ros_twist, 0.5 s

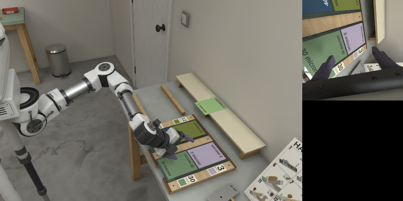R 792 -248 948, 74 0 -68, 68 1 74, 95. Base. Camera 415 -829 1732, 30 73 -62, 93 -37 1

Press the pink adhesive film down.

twist: {linear: {x: -0.207, y: 0.000, z: 0.059}, angular: {x: 0.00, y: 0.14, z: 0.01}}
gripper: {position: 0.110}
cmd_vel: {linear: {x: 0.000, y: 0.000}, angular: {z: 0.000}}
